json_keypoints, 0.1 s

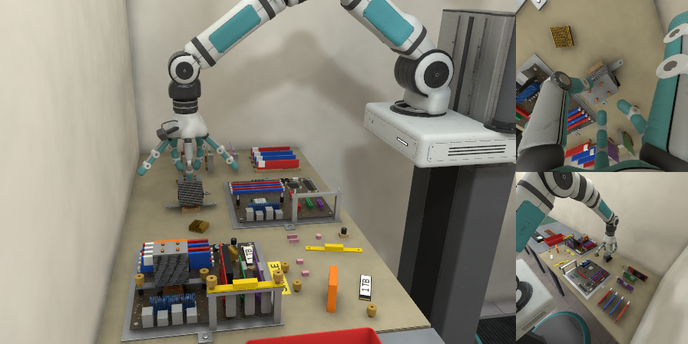R 677 15 908, 0 0 -100, 1 -100 0, 53, tips 0 -34 146, 113 -37 129, 20 28 147, -20 27 147, -112 -36 129. Base. Camera 706 1086 1332, -18 -91 -38, -98 18 1
{"arm": {"points": [677.1, 15.6, 1028.0, 676.7, 51.7, 908.0, 677.1, -20.9, 908.1], "thumb": [0.0, -34.5, 146.2], "index": [113.0, -36.8, 128.8], "middle": [20.2, 28.0, 146.8], "ring": [-20.1, 27.2, 146.9], "little": [-112.4, -36.5, 129.0]}, "base": [0.0, 0.0, 0.000]}

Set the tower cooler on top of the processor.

{"arm": {"points": [677.1, 15.8, 1024.9, 676.8, 51.6, 904.9, 676.9, -20.5, 905.0], "thumb": [0.0, -34.4, 146.3], "index": [112.3, -37.1, 129.4], "middle": [19.5, 27.1, 146.1], "ring": [-19.9, 27.2, 147.0], "little": [-112.5, -36.5, 128.9]}}
